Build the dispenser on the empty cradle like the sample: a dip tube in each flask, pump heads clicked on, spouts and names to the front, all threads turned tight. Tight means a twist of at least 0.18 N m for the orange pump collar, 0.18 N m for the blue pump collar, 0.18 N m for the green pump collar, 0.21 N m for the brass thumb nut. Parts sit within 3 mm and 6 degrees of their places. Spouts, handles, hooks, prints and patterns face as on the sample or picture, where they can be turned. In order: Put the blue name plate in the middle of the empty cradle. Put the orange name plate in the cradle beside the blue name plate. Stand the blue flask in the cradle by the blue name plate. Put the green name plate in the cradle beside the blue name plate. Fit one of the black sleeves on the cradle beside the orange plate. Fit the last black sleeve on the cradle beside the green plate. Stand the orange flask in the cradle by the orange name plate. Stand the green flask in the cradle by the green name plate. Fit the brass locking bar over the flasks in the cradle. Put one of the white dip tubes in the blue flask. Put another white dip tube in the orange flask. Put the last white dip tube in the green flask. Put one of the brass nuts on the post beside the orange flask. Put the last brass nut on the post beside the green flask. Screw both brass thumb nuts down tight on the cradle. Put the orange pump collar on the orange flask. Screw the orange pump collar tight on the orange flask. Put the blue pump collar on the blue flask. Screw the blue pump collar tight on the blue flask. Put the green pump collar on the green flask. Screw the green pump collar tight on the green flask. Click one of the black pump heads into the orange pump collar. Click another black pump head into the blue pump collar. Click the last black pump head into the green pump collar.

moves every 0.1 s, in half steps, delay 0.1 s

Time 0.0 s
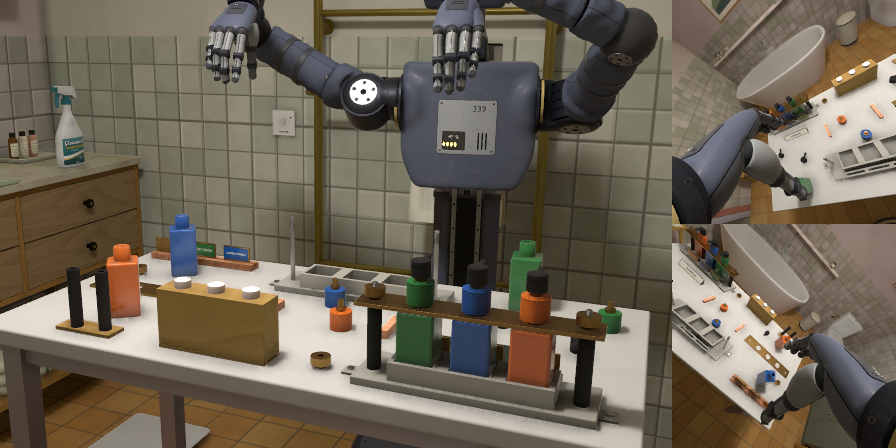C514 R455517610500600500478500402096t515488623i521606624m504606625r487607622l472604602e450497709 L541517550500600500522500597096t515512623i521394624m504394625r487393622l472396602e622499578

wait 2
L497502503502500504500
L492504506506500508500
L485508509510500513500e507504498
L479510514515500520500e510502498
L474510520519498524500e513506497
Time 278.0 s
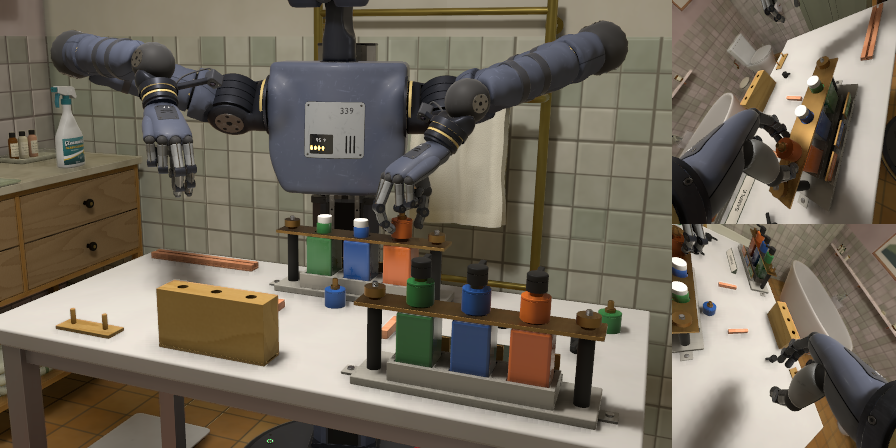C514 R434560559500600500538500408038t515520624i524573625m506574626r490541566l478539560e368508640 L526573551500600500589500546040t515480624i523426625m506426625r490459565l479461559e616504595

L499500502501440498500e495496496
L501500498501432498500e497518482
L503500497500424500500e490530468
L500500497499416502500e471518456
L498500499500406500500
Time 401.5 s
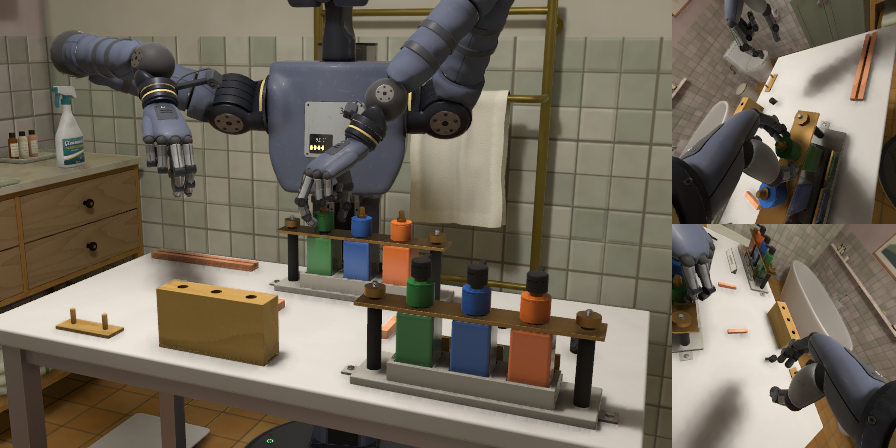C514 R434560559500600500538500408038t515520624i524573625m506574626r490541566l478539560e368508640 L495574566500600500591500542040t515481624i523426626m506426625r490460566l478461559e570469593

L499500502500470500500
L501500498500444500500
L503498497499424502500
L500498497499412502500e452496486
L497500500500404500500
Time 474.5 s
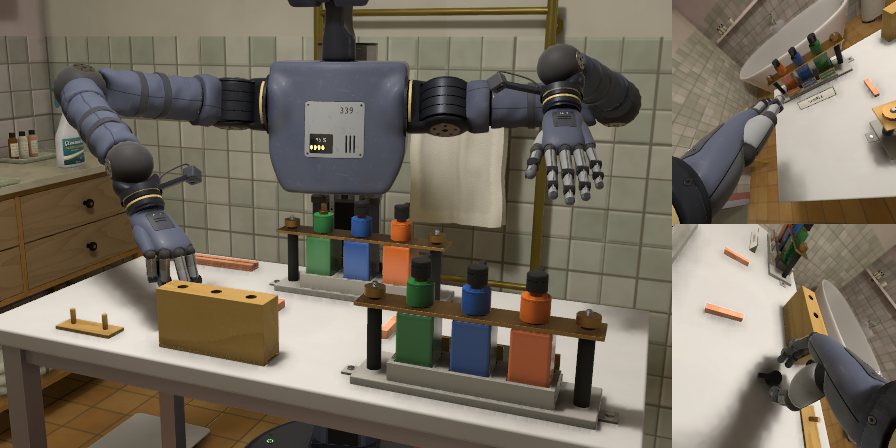C514 R437597528500600500564499423038t515520624i524573625m506574626r490541566l478539560e379524609 L582560537500600500514500599030t555397575i527357597m505347602r482355597l460377585e636530622

R497518497
R498520499500502500500
R498522499
R500518500
hold
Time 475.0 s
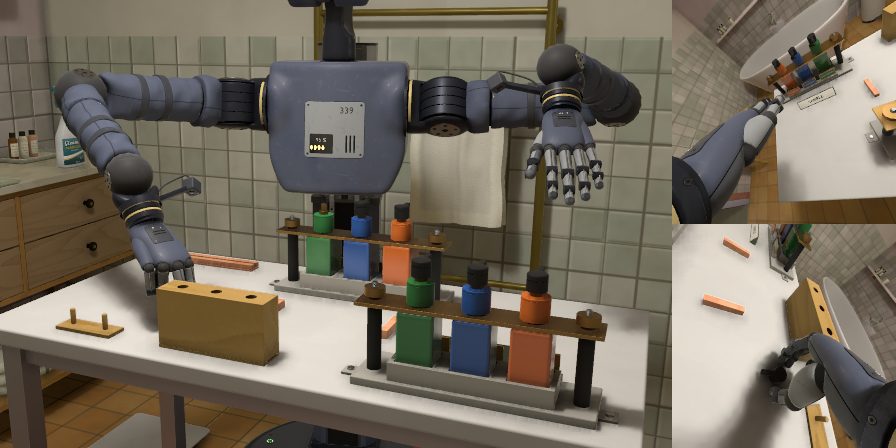C514 R436602527500600500563500422038t515520624i524573625m506574626r490541566l478539560e380526608 L582560537500600500514500599030t555397575i527357597m505347602r482355597l460377585e636530622

R500502500
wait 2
Rt500508500i500492500m500491499
Rt500512500i500488500m500487499
Ri500488500m500488500
Rt500506500i500494500m500495500
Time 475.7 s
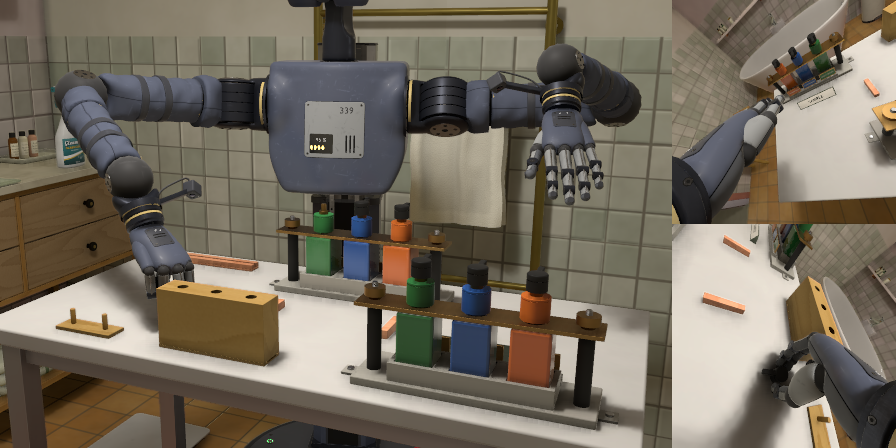C514 R436603527500600500563500422022t515528624i524565626m506564625r490541566l478539560e380526607 L582560537500600500514500599030t555397575i527357597m505347602r482355597l460377585e636530622

Rt501505499i499497499m500498499
Rt502520493i498491496m500492495r500500498l500501498
Rt504533485i497484493m499486492r500500497l501500497
Rt505535483i497482492m499484492
R500492500t504535484i496480493m499483492r500500497l501501497
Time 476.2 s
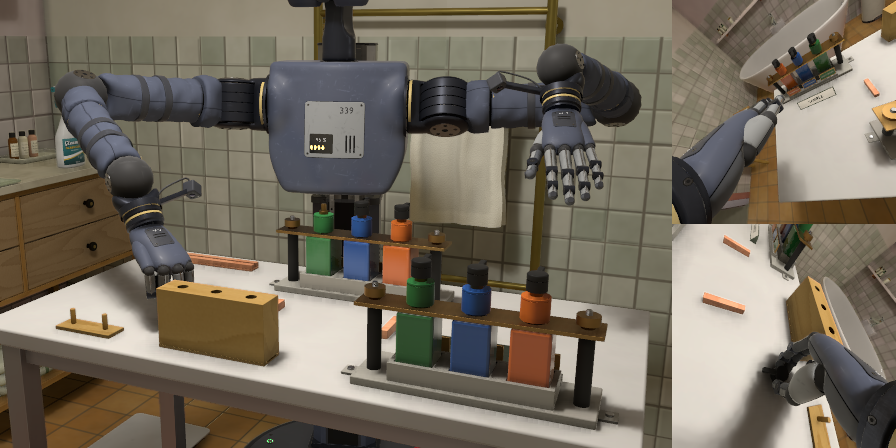C514 R436603527500600500563500422015t515532623i524563625m505562624r490541563l479539558e380526607 L582560537500600500514500599030t555397575i527357597m505347602r482355597l460377585e636530622

R500476500t504533485i496479492m500483492r500500497l501501498
R506454505l501500498
R520430514t504532485r500500497l500500498e498458512
R535420526502498501500t503531486i497480492m501485493l500500498e501452511
R553422536502496501500t503529487i497481493r500501497l500500498e504452511
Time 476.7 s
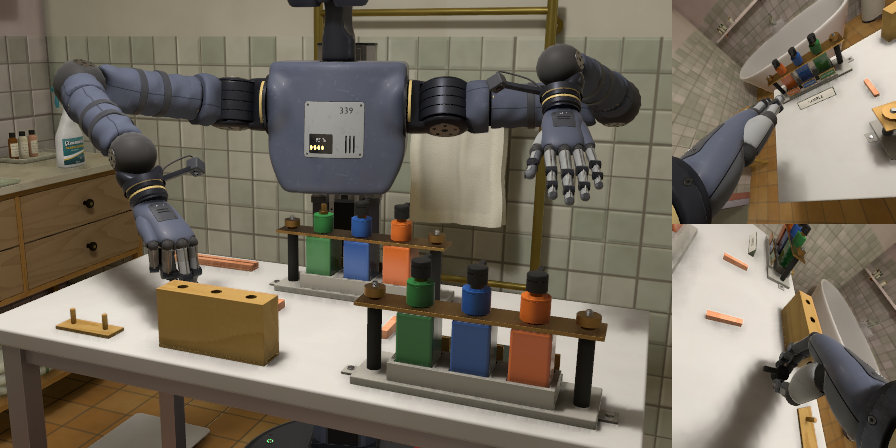C514 R439591529500600500563500422014t515532623i523563625m505561624r490540560l479540554e379522609 L582560537500600500514500599030t555397575i527357597m505347602r482355597l460377585e636530622

R564432542500494500500t502528488m501486494l500501498e508456506
R570440547500494500500i498482493e510458503
R574448552500496500500t502527489i498482494m500486494r499501498e516458500
R577456555500496500500t502526490i498483494l500501499e521458496 L500500500
R581460556500494500500t502525490i497484494m499487493r499501499e525460492
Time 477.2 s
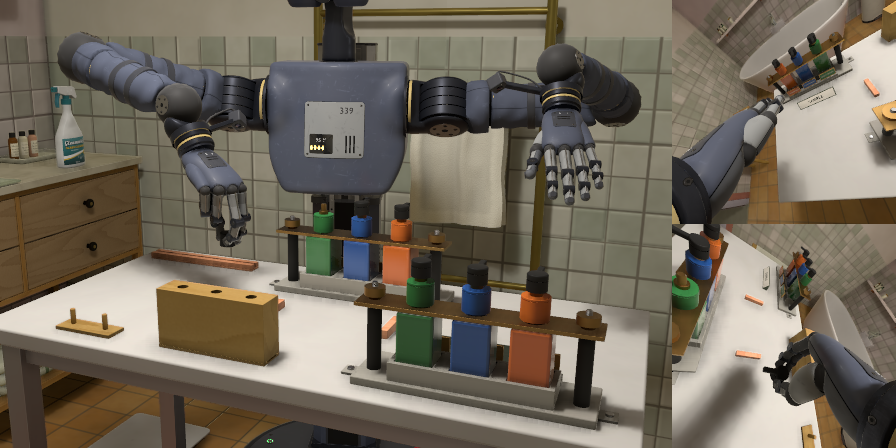C514 R457574542499600500566500425015t515532623i525562625m507562625r490542557l479541552e382509611 L582560537500600500514500599030t555397575i527357597m505347602r482355597l460377585e636530622

R581464556501494498500t502523491i497485495m499487494r500501499e530460488
R581468556501494498500t503522491i497486495m499488494
R583470557500494500500t503522492i497487495m499488495
R583474557500494500500r500501500
R579476554500494500500t503525491i497486495
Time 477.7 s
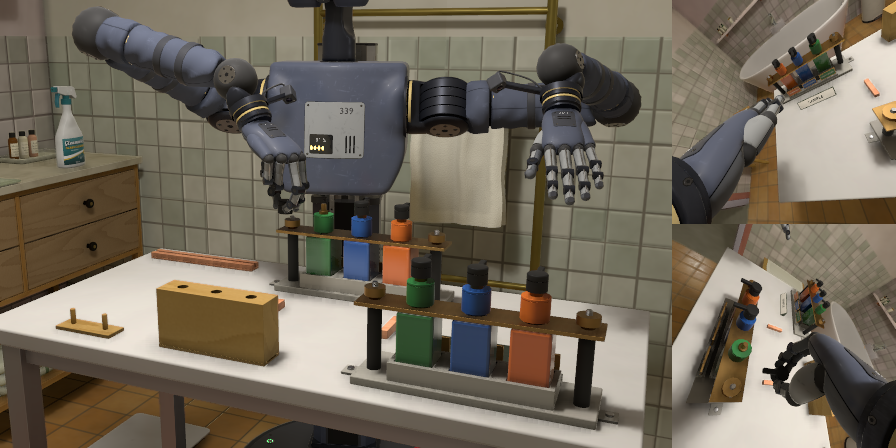C514 R480565557499600499570500429015t514531623i525562625m506561625r490543556l478542551e391498608 L582560537500600500514500599030t555397575i527357597m505347602r482355597l460377585e636530622

R569482546t504527490i497485495m500487494e547464484
R546488532501498498500t504527489e536472491
R526494519501498498500i497485494
R509498508t504526490
hold
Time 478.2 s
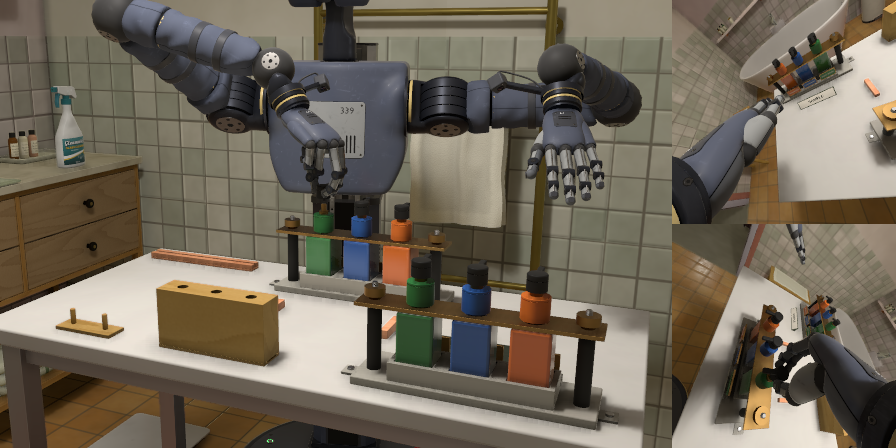C514 R493562566500600500572500431015t514531624i525562625m506561625r490543556l478542551e401490604 L582560537500600500514500599030t555397575i527357597m505347602r482355597l460377585e636530622

hold
hold
R503504500t504525490i497486495m499488494
R504508498500502500500
R504512498500504500500
R503514500
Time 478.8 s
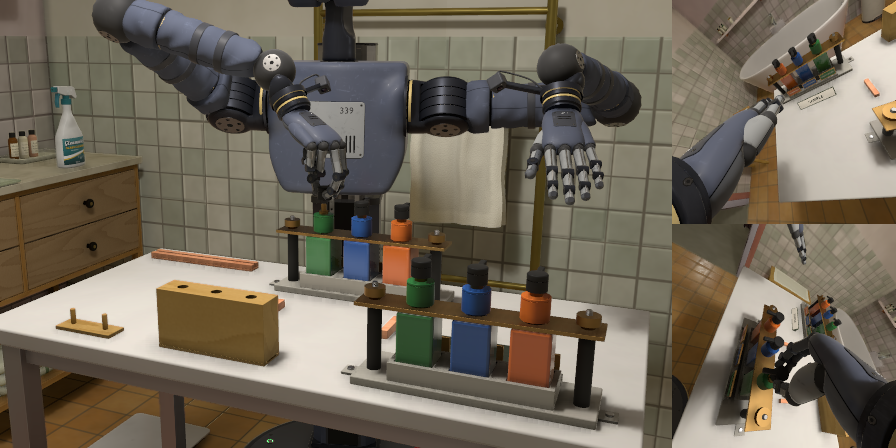C514 R494563566500600500572500431015t514531624i525562625m506561625r490543556l478542551e402490603 L582560537500600500514500599030t555397575i527357597m505347602r482355597l460377585e636530622

R502516501
R500514500
Rt503527490i497485495
R498512499t503528489i496484494m500487495
hold
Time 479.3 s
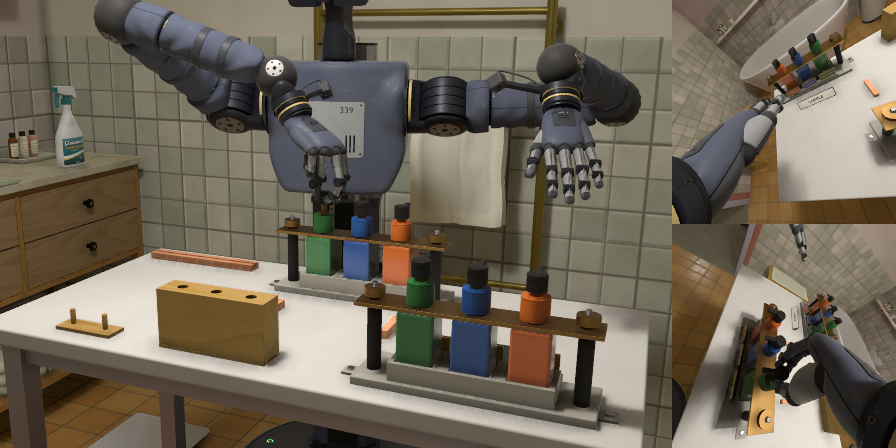C514 R494565566500600499571499430014t515532623i525562625m506561624r490543556l478542551e402491602 L582559537500600500514500599030t555397575i527357597m505347602r482355597l460377585e636530622

hold
R497504500
R499498502
R500492500
R500486500t503526490m500488494
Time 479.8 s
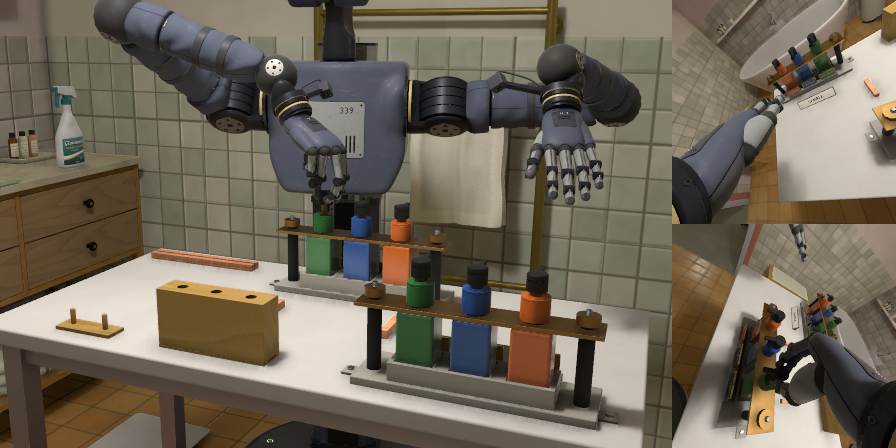C514 R494565566500600500571500430015t515532623i524562625m506561625r490543556l478542551e402491602 L582560537500600500514500599030t555397575i527357597m505347602r482355597l460377585e636530622

R500488500
Rt503525490i498485494
R500498500
Rt503524491i498485495
R498500499
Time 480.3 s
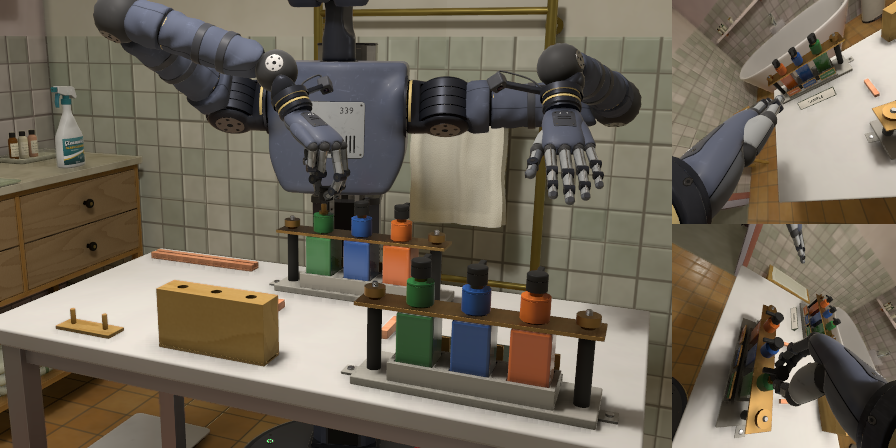C514 R494563566500600500571500430015t515531623i524562625m506561625r490543556l478542551e402491603 L582560537500600500514500599030t555397575i527357597m505347602r482355597l460377585e636530622

R497504497
R497508495
R498512496t503523492i496486495m499489495
R500514497t503522492
R500512500i497487495
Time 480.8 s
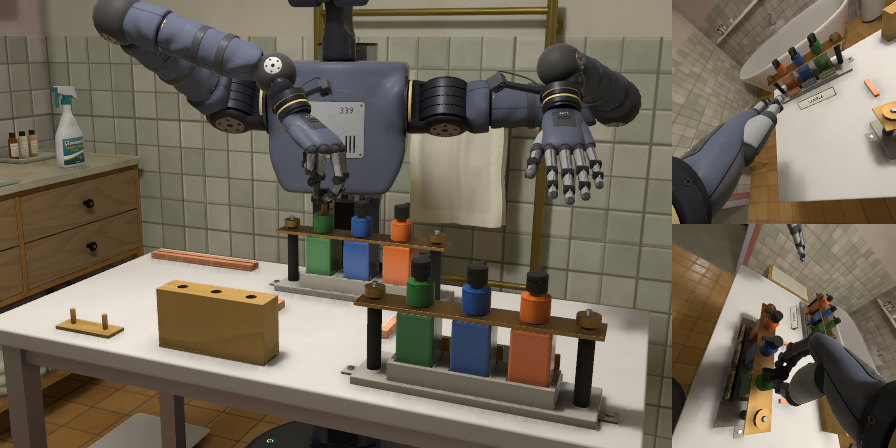C514 R494564565500600500571500430015t515531624i525562625m506561625r490543556l478542551e402491602 L582560537500600500514500599030t555397575i527357597m505347602r482355597l460377585e636530622

R499512502m500490495e504498498
Rt503523492i497486495m500489495
R500512500t504525490i497485494m500488494
Rt504527489i497484494m500487493
Rt504528489
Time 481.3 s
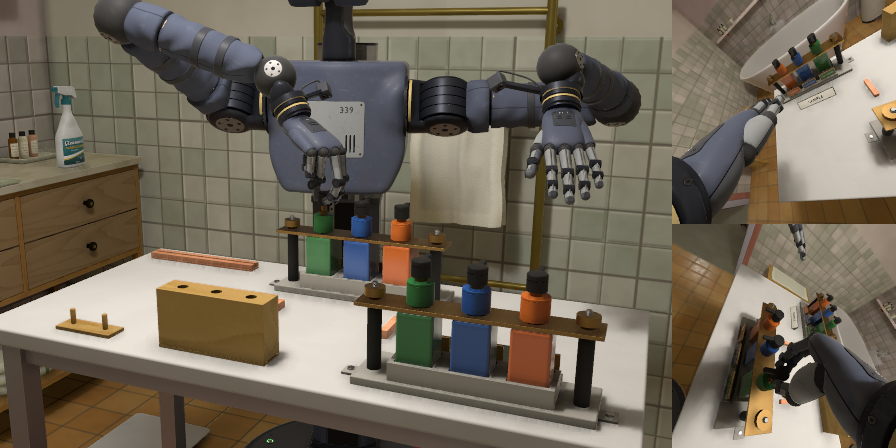C514 R494565565500600500571499430014t514532623i524562625m506560625r490543556l478542551e402491602 L582560537500600500514500599030t555397575i527357597m505347602r482355597l460377585e636530622

R497510500t504529488i496483494m499486493
R499504502m499486493
R499496502
R499490502
R499486502t504527489
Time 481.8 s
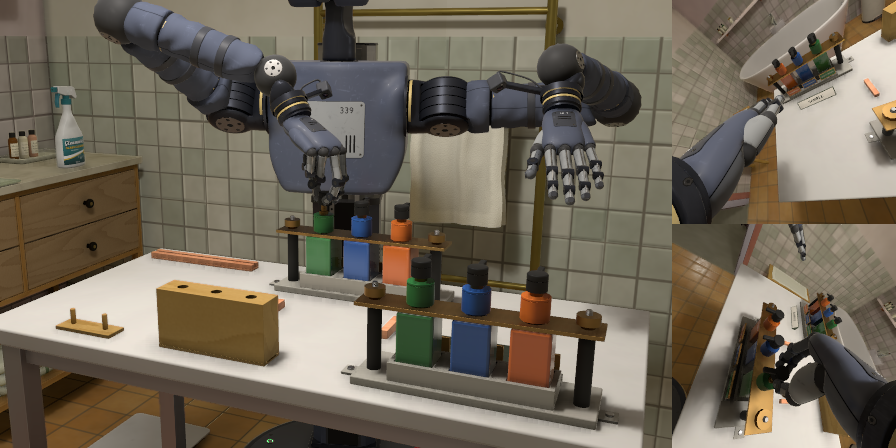C514 R494565565500600500571500430014t514532623i523562625m505560625r490543556l478542551e402491602 L582560537500600500514500599030t555397575i527357597m505347602r482355597l460377585e636530622

R499488504i498483494m500487494
Rt504526490i498484494m500488494
R500500500t503525491
Rt503524491
Ri497485494
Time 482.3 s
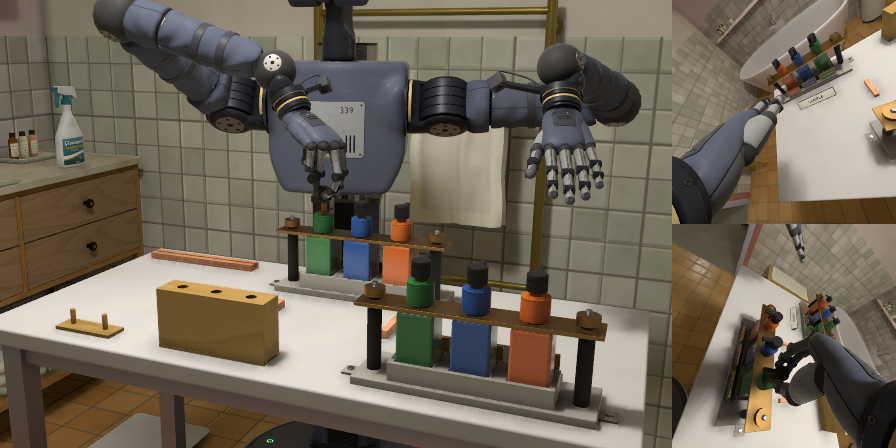C514 R494563566500600500571500430014t515532623i525562625m505560625r490543556l478542551e402490603 L582560537500600500514500599030t555397575i527357597m505347602r482355597l460377585e636530622

Rt503523492m500489495
R499502502
R499506502
R496510502
R497512500t504524491i497487495m500490495
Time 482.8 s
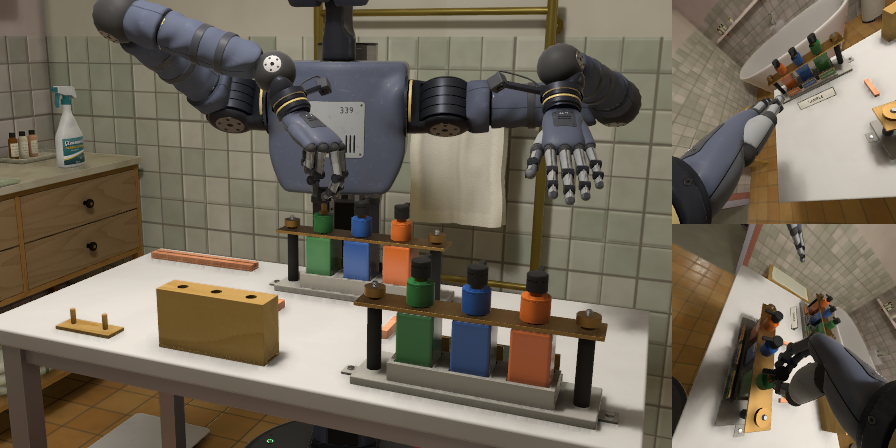C514 R493563566500600500571500430014t514531624i525561625m505560624r490543556l478542551e402491603 L582560537500600500514500599030t555397575i527357597m505347602r482355597l460377585e636530622

R500512500
R500512500
R499510502
Rt504526490i496485494m500489495
hold
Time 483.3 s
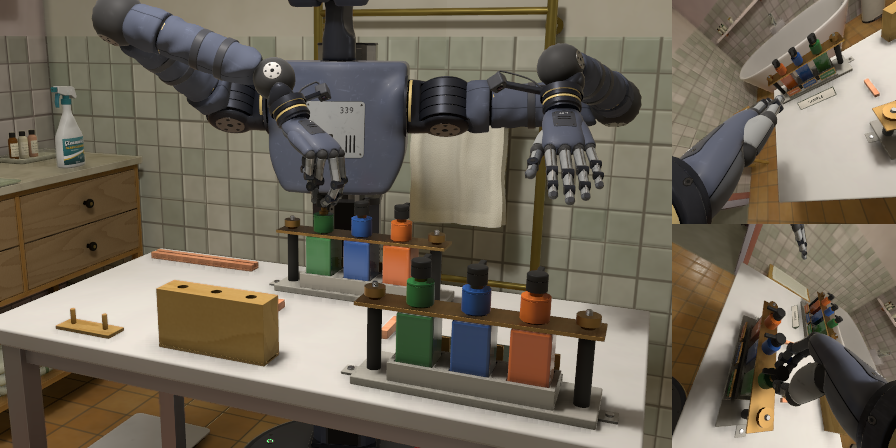C514 R493566566500600500571500430014t514531624i525561625m505560624r490543556l478542551e401492602 L582560537500600500514500599030t555397575i527357597m505347602r482355597l460377585e636530622

hold
R500506500500500500500t504527490i497484494
R500508500498500499500
R499512502497500497500
R497516500495500496500
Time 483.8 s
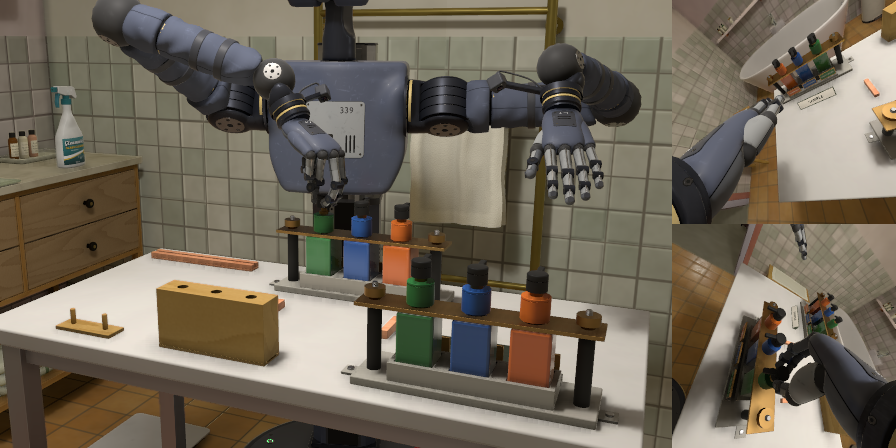C514 R493566566501600499571499430014t514531624i524561625m505560624r490543556l478542551e401492602 L582560537500600500514500599030t555397575i527357597m505347602r482355597l460377585e636530622

R497518500497500495500
R499522502498500496500e494510498
R499524502497500497500e498510496
R498524499498500499500t504527489i498486495
R498520499500500497500
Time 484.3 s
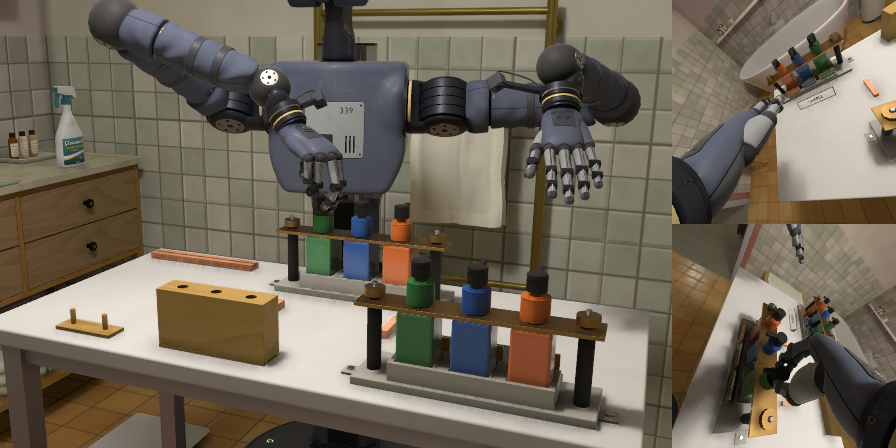C514 R493568566505600494571493430014t514531624i524561625m505560624r490543556l478542551e400494602 L582560537500600500514500599030t555397575i527357597m505347602r482355597l460377585e636530622

hold
R498520499
hold
hold
Rt504528489i496485495m501488495
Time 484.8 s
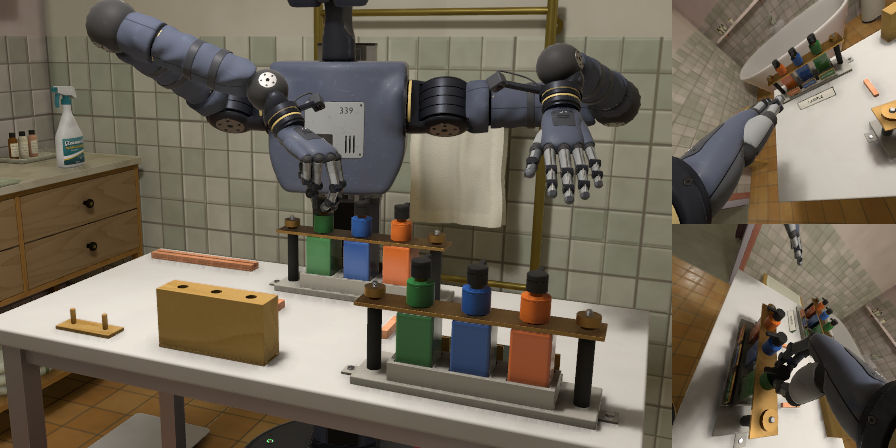C514 R493568566507600493571491430013t514532623i525561625m505560624r490543556l478542551e399495602 L582559538500600500514500599030t555397575i527357597m505347602r482355597l460377585e636530622

R500518500
R500512500503500503500
R501506498505500504500
R503502500506500505500t504526489i497485494
R502498501505500504500t503525490i497486495
R502496501
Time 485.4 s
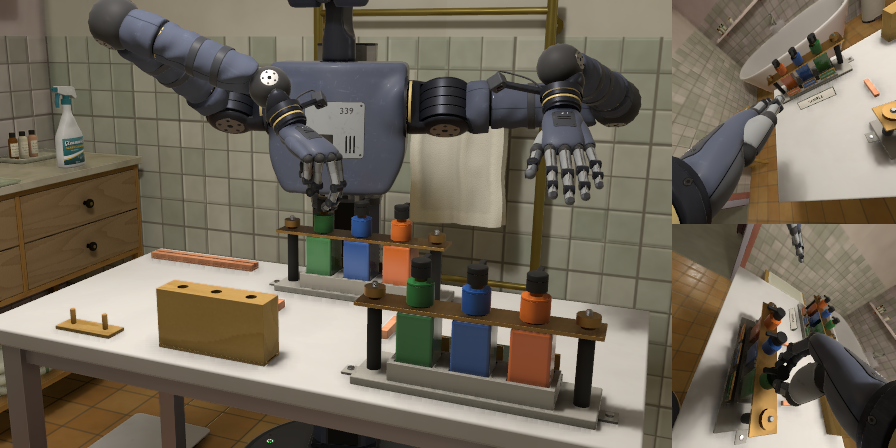C514 R493568566504600496571495430014t515532623i525562625m506561625r490543556l478542551e400494602 L582560537500600500514500599030t555397575i527357597m505347602r482355597l460377585e636530622

Rt503524491i497487495m499489494
hold
R500498500t503523492i497488496m500489495
hold
Rt504524491i497487496m500489495
R500496500t503524491
hold
Rt503522492i497487496m500490495
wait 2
Rt501511497i499494498m500495498
Rt500501500i500500499m499500500
Rt500499500i500502500m500502500
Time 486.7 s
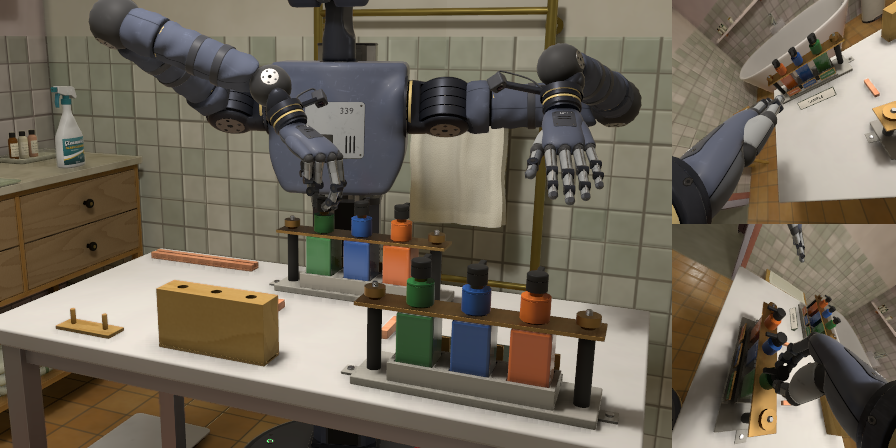C514 R493568566504600497571495430015t514531624i524562626m505561625r490543556l478542551e400493602 L582560537500600500514500599030t555397575i527357597m505347602r482355597l460377585e636530622

Rt500498500i500503500m500503500
Rt500497499i500504500m500504499
Rt500493500i500509500m500508500r500499502l500499501
Rt501490500i499509500m501509500r500500504l500500503
Rt501493501i499506500r500499505l500499503
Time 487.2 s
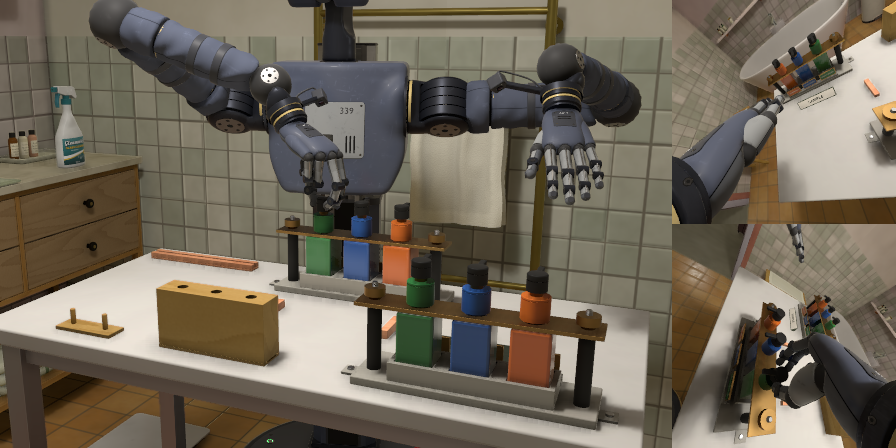C514 R493567566504600496571495430028t514525624i525570626m505568625r490543557l478541552e400493603 L582560537500600500514500599030t555397575i527357597m505347602r482355597l460377585e636530622

Rt501497500r500499503l501498506
Rr500497504
Rr500498504l500500503
Rr500499505l500500502
Rr500500502
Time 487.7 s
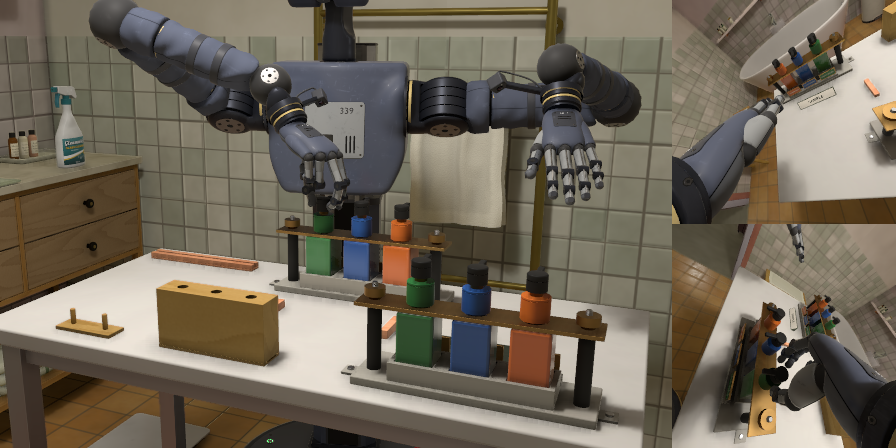C514 R493567566504600497571495430037t515520624i524573626m506573625r490540564l478540558e400493603 L582560537500600500514500599030t555397575i527357597m505347602r482355597l460377585e636530622

Rr500500502
Rl501500501
Rt500494501i500506500m500507501
hold
Rt500495500m500505500
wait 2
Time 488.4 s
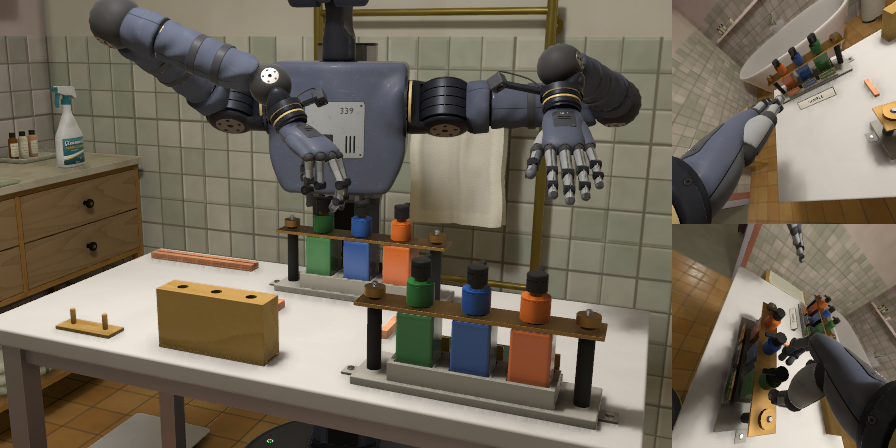C514 R493567566504600497571495430049t515515625i524579626m506579625r490540566l479539560e400493603 L582560537500600500514500599030t555397575i527357597m505347602r482355597l460377585e636530622

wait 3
R499492502
R499478502
R494468501e499480517
R488468498502498501500e491484521
R467474496
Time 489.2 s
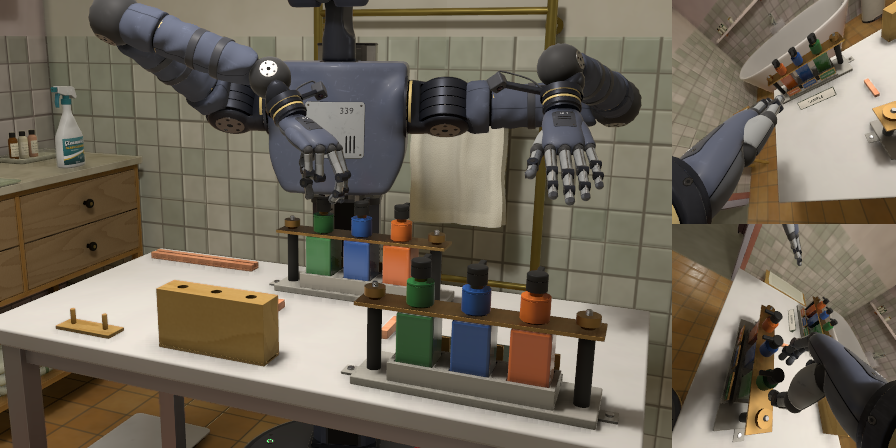C514 R493563566504600496571495430049t515515624i524579626m506579625r490540566l479539560e400491605 L582560537500600500514500599030t555397575i527357597m505347602r482355597l460377585e636530622

R437482492502496501500
R411488489500496503500
R399492488502496501500
R398496489502494501500e432544558
R398498489503494503500e439544559
